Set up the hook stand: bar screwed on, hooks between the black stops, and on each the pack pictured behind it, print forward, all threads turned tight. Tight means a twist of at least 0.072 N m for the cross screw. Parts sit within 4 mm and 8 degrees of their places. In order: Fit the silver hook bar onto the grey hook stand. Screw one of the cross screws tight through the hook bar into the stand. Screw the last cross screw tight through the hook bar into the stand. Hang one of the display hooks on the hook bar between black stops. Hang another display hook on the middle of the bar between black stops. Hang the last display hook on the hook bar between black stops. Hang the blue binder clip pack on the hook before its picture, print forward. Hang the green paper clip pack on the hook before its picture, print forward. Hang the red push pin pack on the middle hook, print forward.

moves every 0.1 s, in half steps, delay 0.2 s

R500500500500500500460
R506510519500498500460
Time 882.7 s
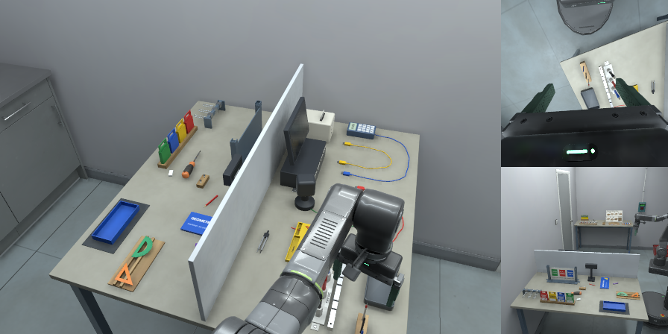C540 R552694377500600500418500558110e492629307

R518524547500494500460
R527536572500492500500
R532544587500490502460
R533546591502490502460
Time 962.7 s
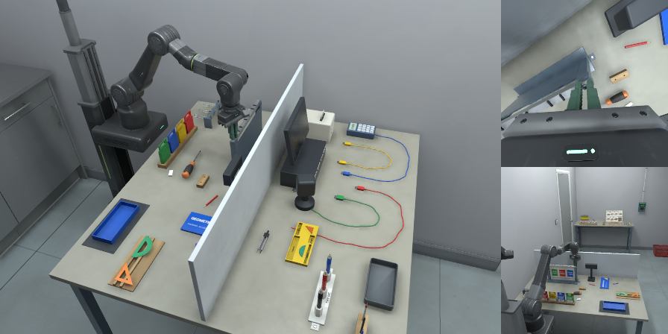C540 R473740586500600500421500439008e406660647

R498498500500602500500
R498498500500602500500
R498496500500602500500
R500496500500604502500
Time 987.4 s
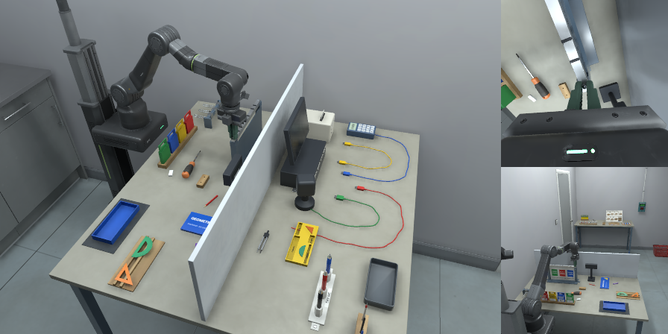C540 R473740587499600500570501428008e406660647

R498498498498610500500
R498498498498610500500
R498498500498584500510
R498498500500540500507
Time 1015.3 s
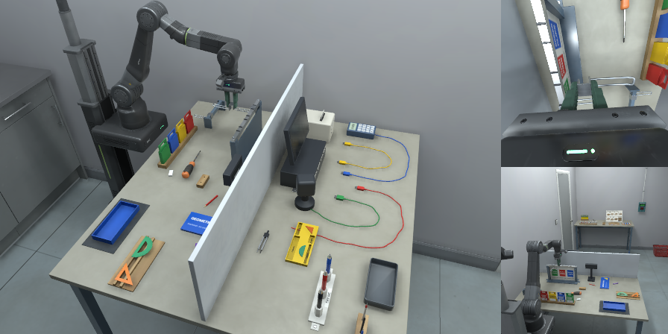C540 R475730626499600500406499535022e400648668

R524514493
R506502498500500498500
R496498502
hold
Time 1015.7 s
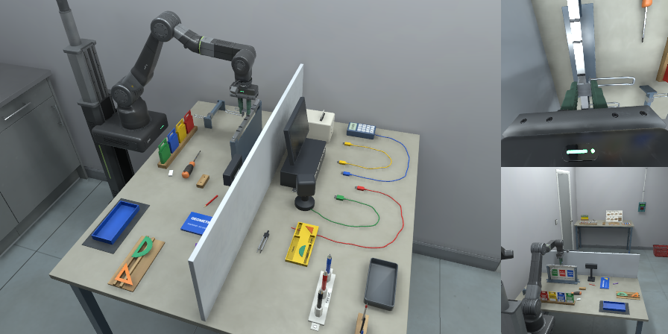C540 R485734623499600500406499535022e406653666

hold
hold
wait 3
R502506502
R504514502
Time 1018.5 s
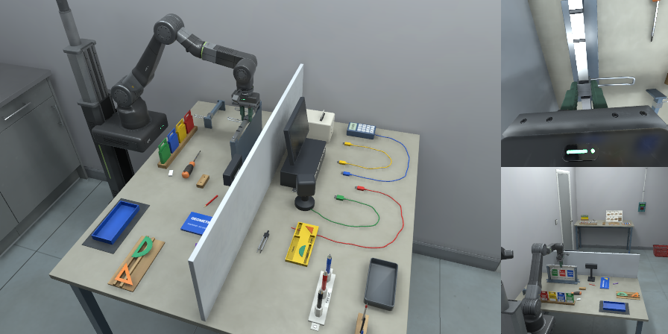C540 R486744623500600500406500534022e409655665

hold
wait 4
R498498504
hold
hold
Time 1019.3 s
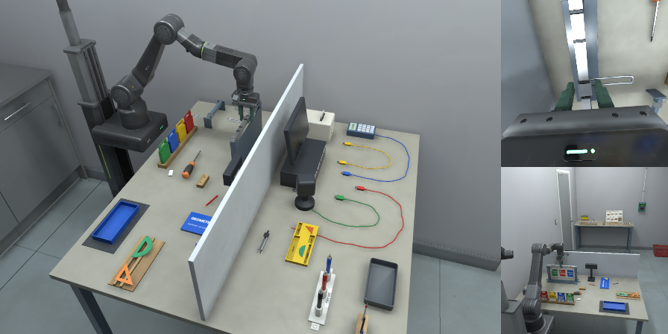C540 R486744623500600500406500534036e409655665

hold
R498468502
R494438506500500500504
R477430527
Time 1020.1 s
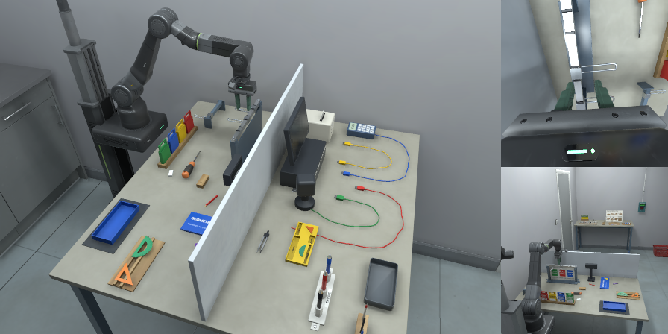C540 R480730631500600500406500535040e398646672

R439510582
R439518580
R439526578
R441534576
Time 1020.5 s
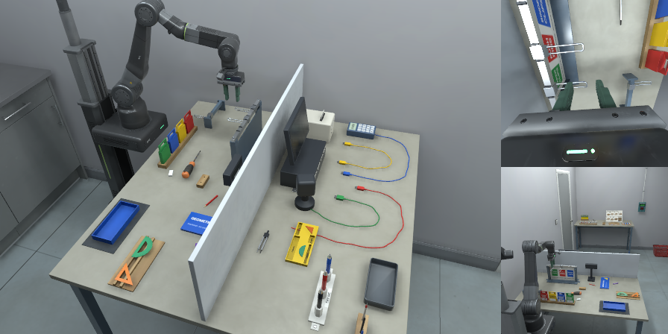C540 R467731649500600500406500534040e385638680

R443538576
R445542574
R445546572
R445550570
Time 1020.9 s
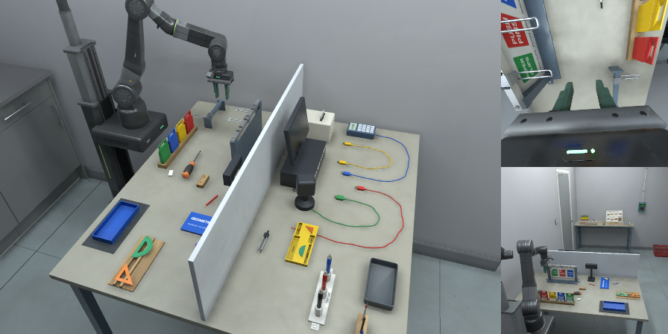C540 R455739666500600500406500534040e376634686

R447552568
R450558564
R454560558
R468560541
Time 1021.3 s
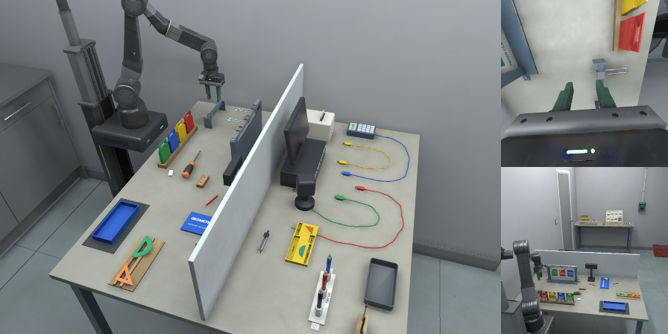C540 R444751681500600500406500534040e373633691

R485552519
R496532506
hold
hold
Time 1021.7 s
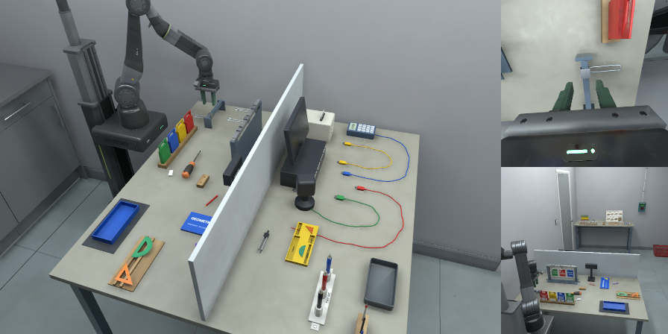C540 R438763689500600500406500534040e377635694

hold
hold
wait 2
R500500498
hold
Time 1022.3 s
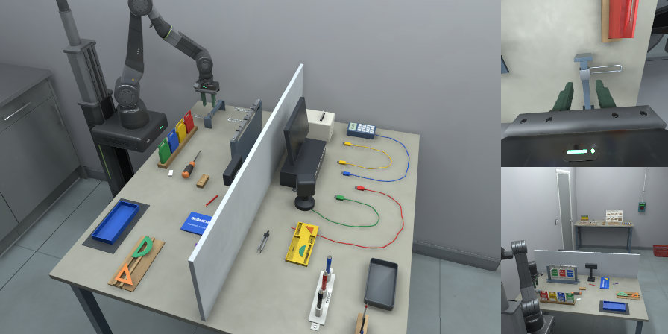C540 R438763689500600500406500534040e378635694

R498498498
hold
R498504498
R496526498
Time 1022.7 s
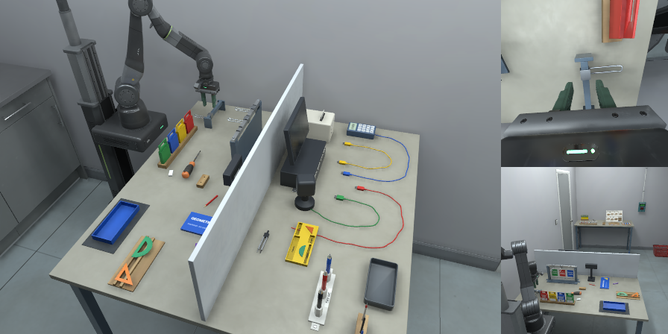C540 R438763689500600500406500534040e378635694

R494546498
R494550498
R496542498
R498536500
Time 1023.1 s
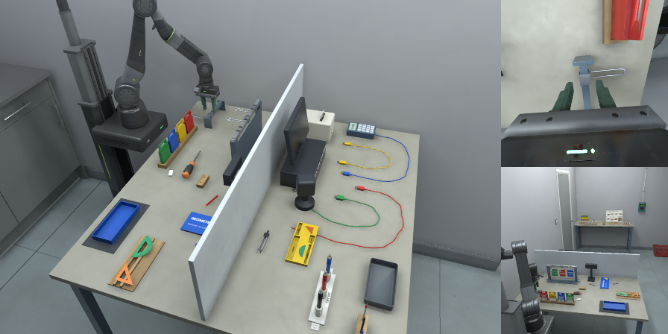C540 R437772688500600500406500534040e384638695

R498532500
R498520500
hold
hold
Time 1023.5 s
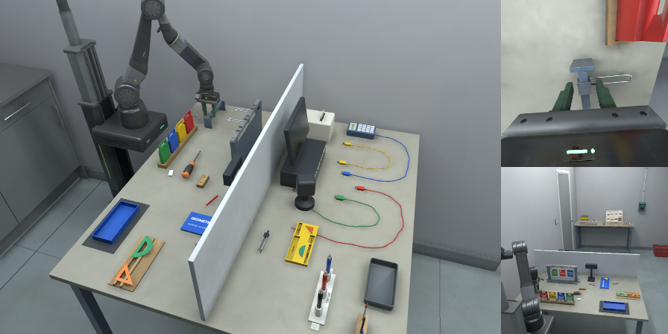C540 R437778688500600500406500534040e390641696

R498498498500500500460
hold
hold
R498498500
hold
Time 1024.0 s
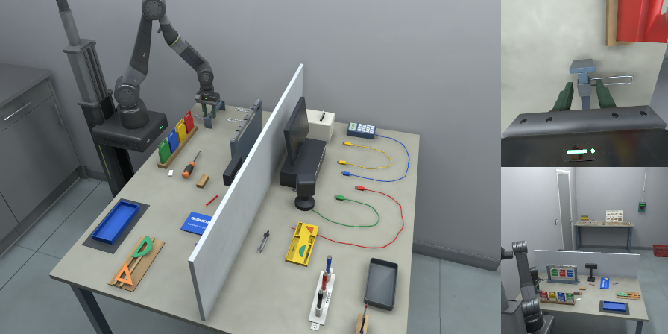C540 R437778688500600500406500534038e390641696

hold
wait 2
R498472500
R498444500
R498422496
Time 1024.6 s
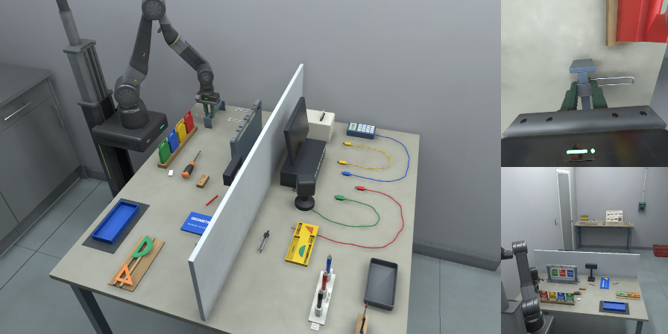C540 R437778688500600500406500534022e388639696

R500412492
R503406478
R507406462
R512416442
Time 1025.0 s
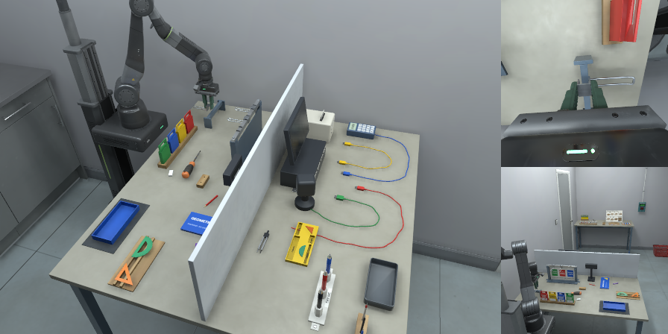C540 R438760687500600500406500534022e373633692

R517432425
R521450411
R524464403
R524472399
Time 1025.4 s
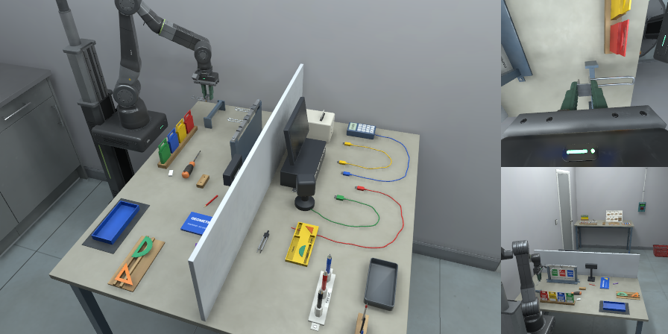C540 R441743673500600500406500534022e367631687

R522476397
R522476399
R524478399
R524476399
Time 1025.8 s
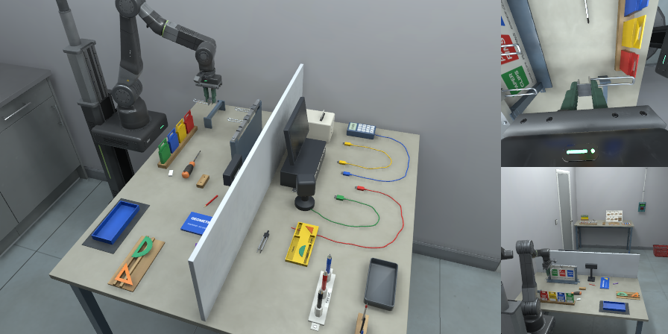C540 R446737651500600501406499534022e373633680

R524476399
R526476401
R530480403
R539484407
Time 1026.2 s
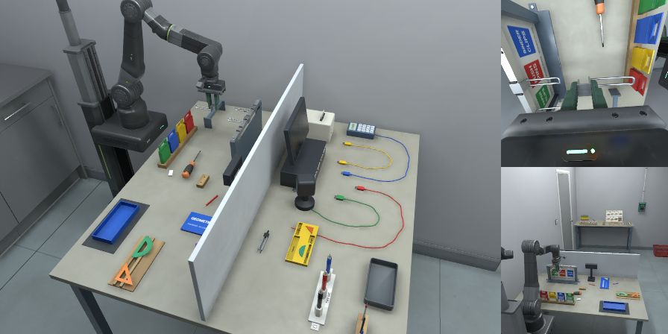C540 R452732628499600500406499534022e381637671

R553488414
R573498433
R584510451
R573522469
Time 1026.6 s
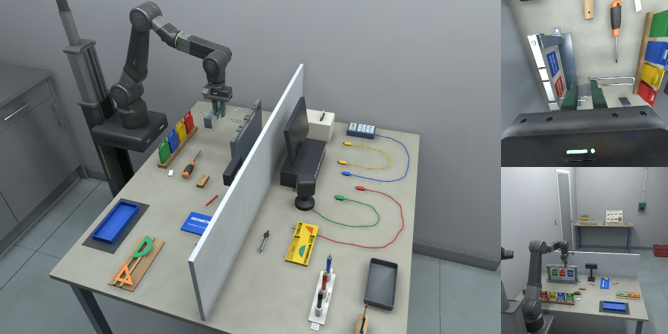C540 R462729608499600500406499534022e394646661

R553526482
R526514493
hold
R498498502
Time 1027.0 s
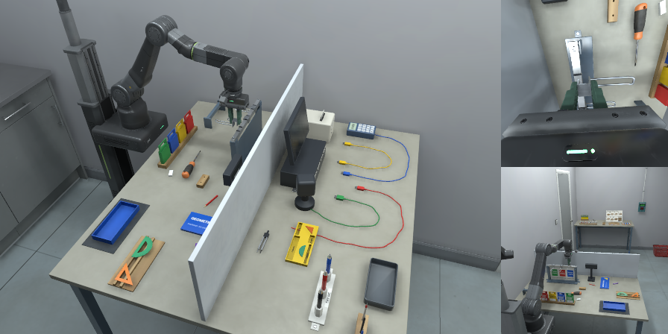C540 R477734601499600500406499534022e405655656

hold
hold
hold
hold
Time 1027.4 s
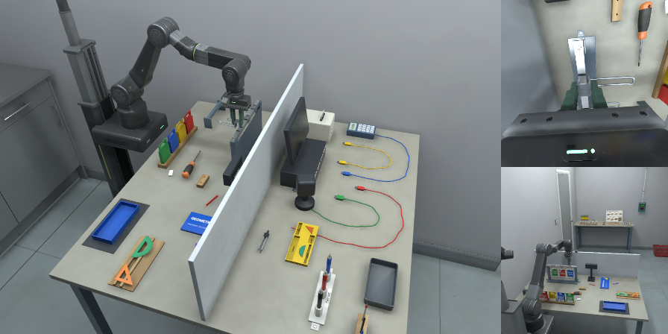C540 R477734601500600500406500534022e405655656

R496498504
hold
hold
hold
hold
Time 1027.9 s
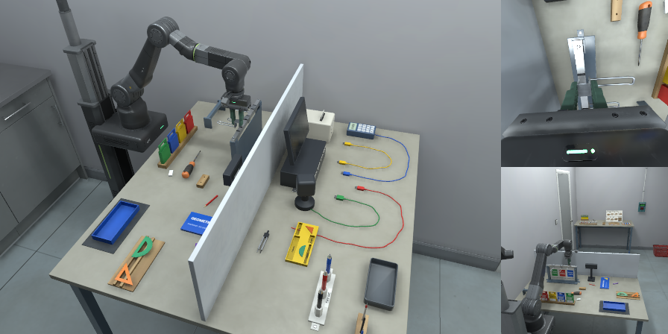C540 R477734602500600500406500534022e404655656

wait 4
R502508502
R504516502
R504516502
R502510500
R500504500
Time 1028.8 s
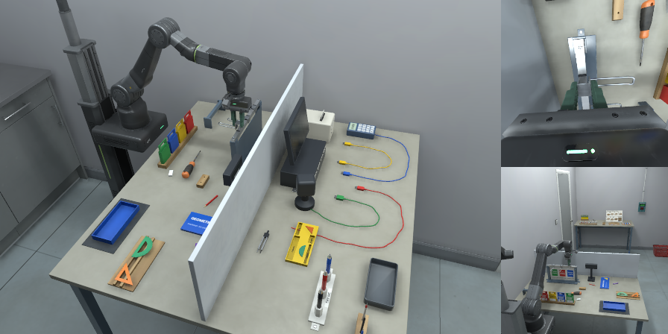C540 R478737602500600500406500534022e406656656

R502502500
R502506500
R500514500
R500518500
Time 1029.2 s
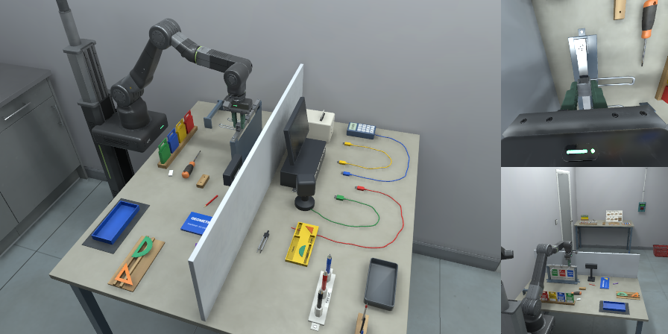C540 R478738602499600500406499534022e407657655

R498518500
R498516502
R498512502
R498506502
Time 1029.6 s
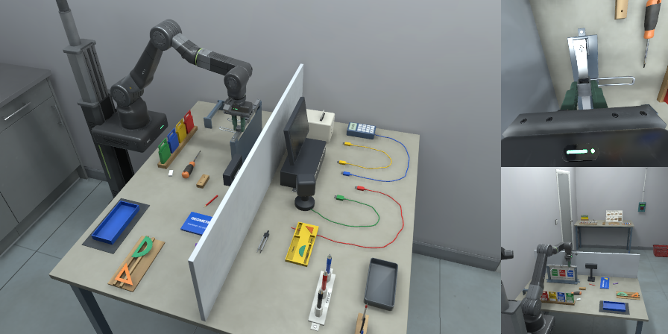C540 R478742601500600500406500534022e407657655

R498504502
hold
hold
R498498502500500500514
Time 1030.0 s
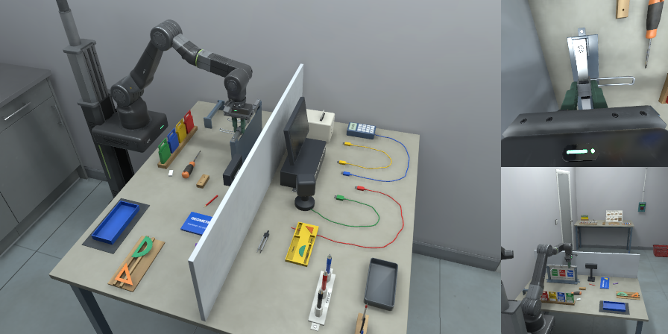C540 R478744602500600500406500534022e407657655

hold
hold
hold
hold
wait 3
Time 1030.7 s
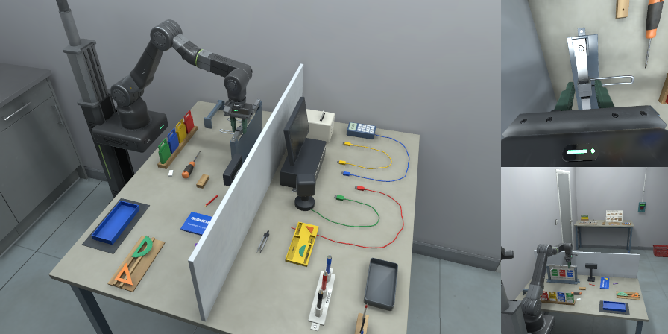C540 R478744602500600500406500534036e407657655

R498468500
R492436504
R469430515
R443442528
R423466537
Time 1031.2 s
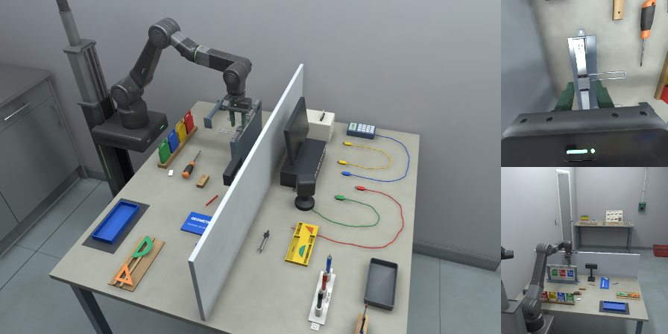C540 R476734603500600500406500534036e403653657

R412488541
R408500543
R408502543
R408506545
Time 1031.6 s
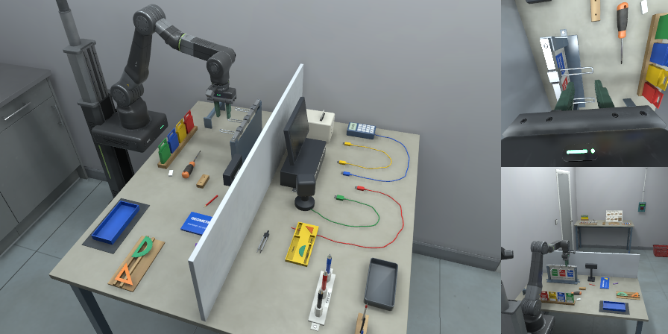C540 R457730611500600500406500534036e387641664

R408510545
R408514543
R410518543
R410520543
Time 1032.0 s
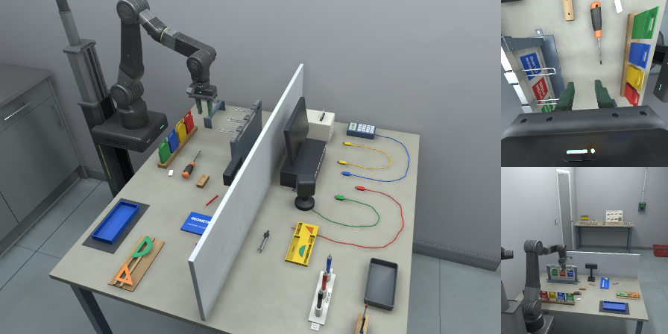C540 R437732621500600500406500534036e371634672

R410522543
R412524541
R412526541
R414532541
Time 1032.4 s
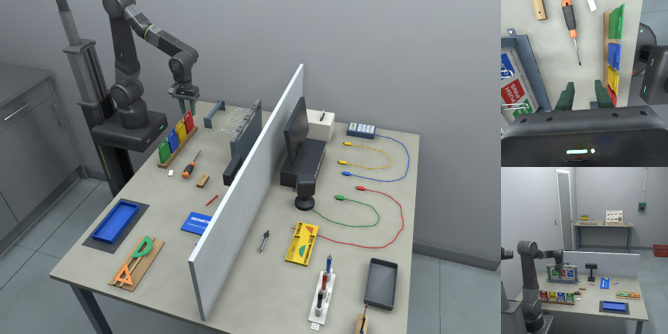C540 R418737630500600500406500534036e357630679

R423540537
R447546524
R474546513
R492530504
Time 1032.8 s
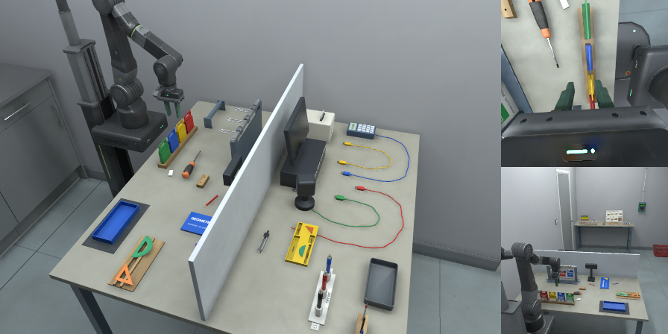C540 R402746638500600500406500534036e348629684

hold
hold
hold
R500500502
R500506502
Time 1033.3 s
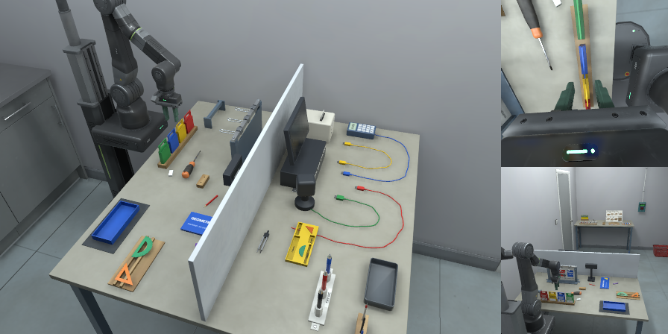C540 R401750638500600500406500534036e349629683

R498530500
R498554498
R500562498
R500558500
R500552500
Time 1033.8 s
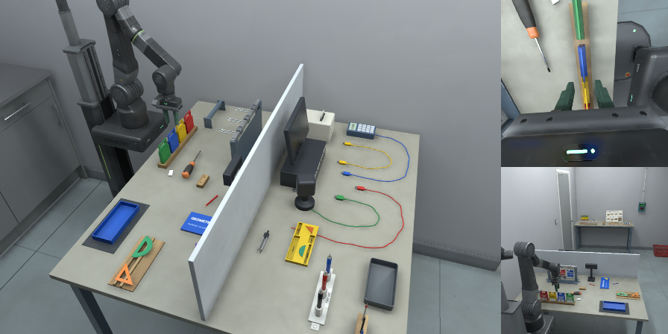C540 R401758638500600500406500534036e358630679

R498548500
R498544500
R500540500
R500524500
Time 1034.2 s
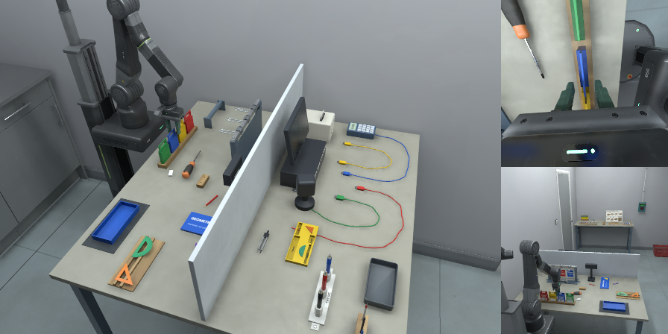C540 R401769638500600500406500534036e368633673

hold
hold
R498498502500500500477
hold
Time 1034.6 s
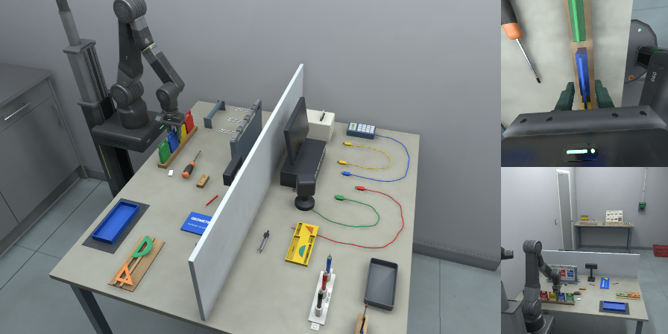C540 R401774638500600500406500534036e372634671

hold
hold
hold
hold
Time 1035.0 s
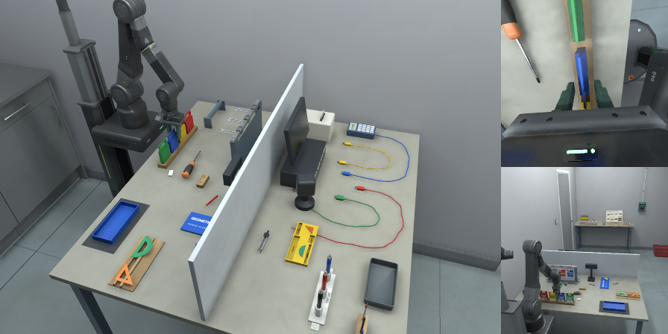C540 R401774638499600500406499534015e372634671

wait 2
R500476500
R502452500
R512434496
R530428489
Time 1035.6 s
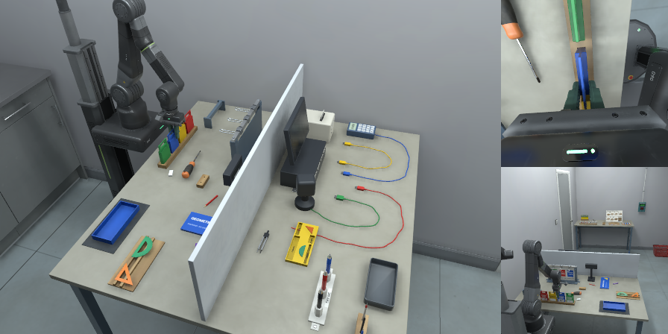C540 R401770638499600500406499534015e366632674

R561444478
R587468467
R601484462500500500500
R602490460
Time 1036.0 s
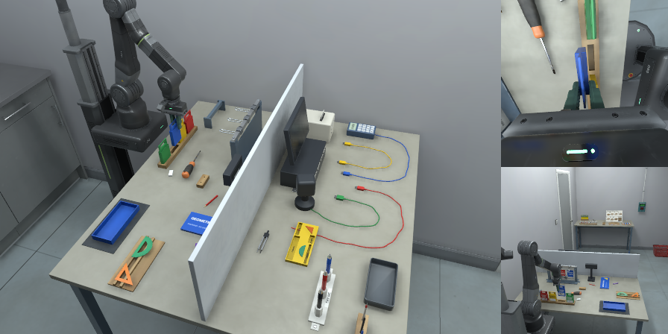C540 R410757634500600500406500534015e365632675

R600494460
R600496460
R601496462
R597496464
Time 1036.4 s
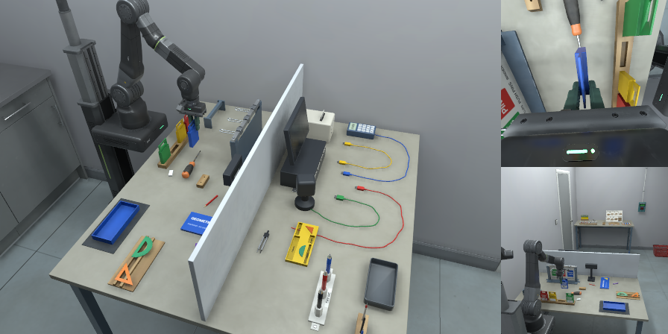C540 R433755625499600500406499534015e381638668

R583498469
R563498476
R532498489
R510498498
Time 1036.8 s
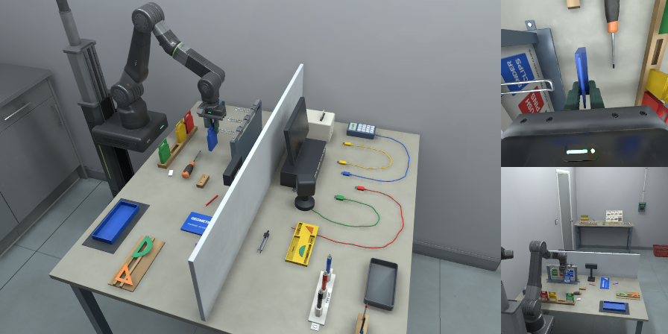C540 R453755617499600500406499534015e393645663

hold
hold
R508498498
R518498495
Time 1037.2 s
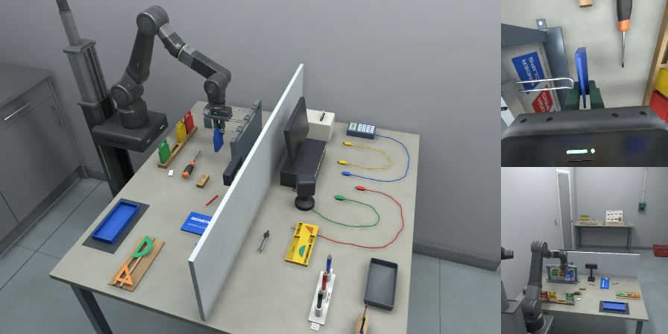C540 R456755616500600500406500534015e394645663

R522500493
R522502491
R522504493
R522502493
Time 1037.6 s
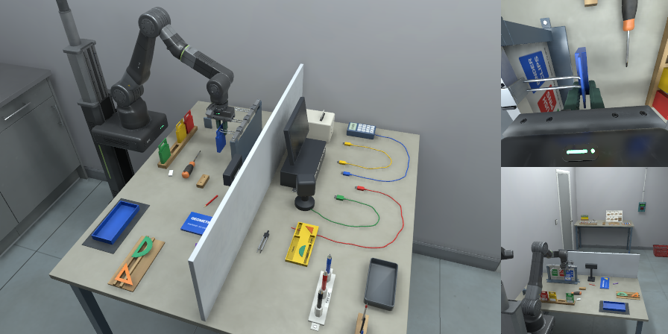C540 R460755615500600500406500534015e398648662

R522500493
R522500491
R522502491
R518504493
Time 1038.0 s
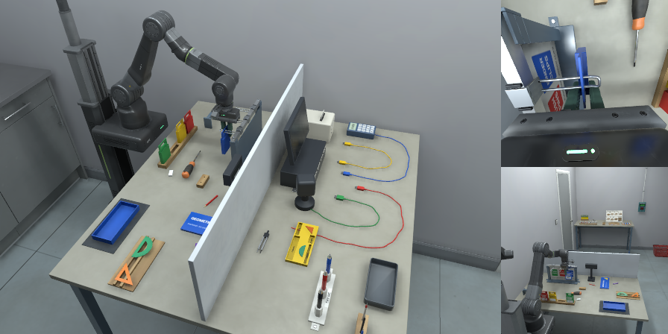C540 R466756613500600500406500534015e401651660

R510502496
hold
R500498502
hold
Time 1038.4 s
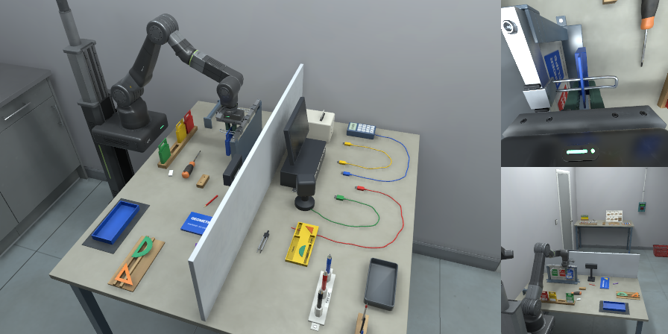C540 R469757611499600500406499534015e404653659

R498498502500500500515
hold
hold
hold
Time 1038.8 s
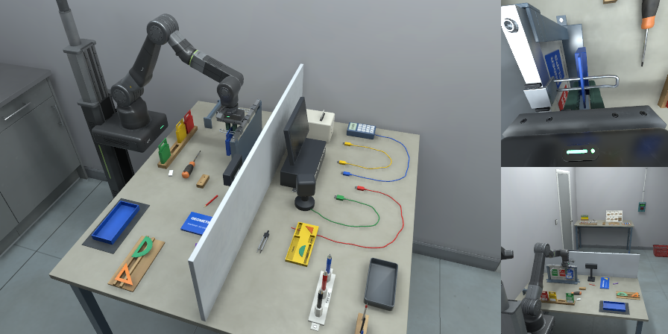C540 R469757612500600500406500534015e404653659

hold
hold
R498466500
R498432500
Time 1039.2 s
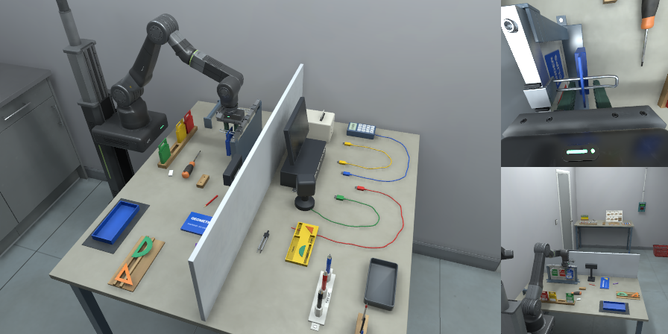C540 R469757612500600500406500534030e404653659

R498408502
R494402502500500500506
R470412505
R440430506
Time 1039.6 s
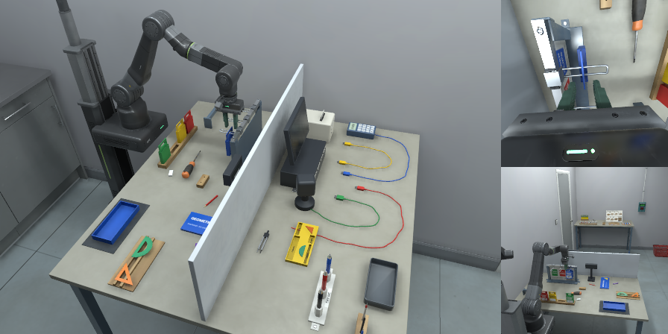C540 R469739612500600500406500534030e398648662

R416460509
R402488510
R396502510
R396506510
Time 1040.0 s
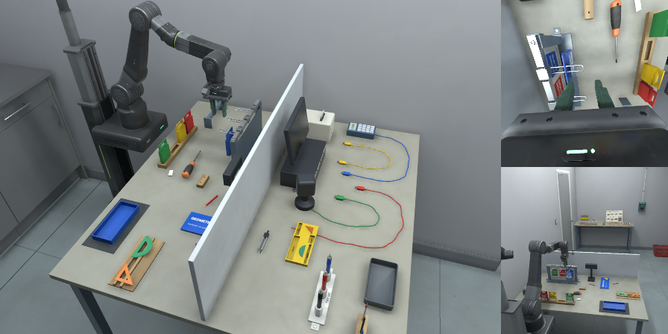C540 R452729613500600500406500534036e383639666

R398510510500500500500
R398516510
R398520510
R398524510
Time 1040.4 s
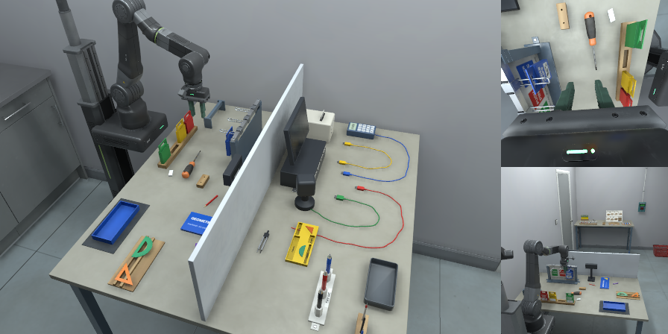C540 R430732615500600500406500535036e368633671

R400526510
R402528508
R404536508
R412544509
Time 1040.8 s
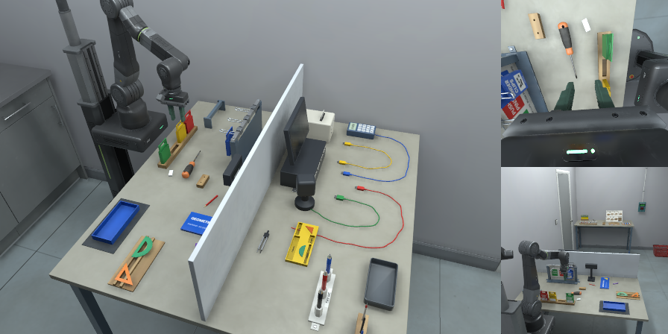C540 R407738617500600500406500534036e356630676

R440548506
R470548503
R490532502
hold
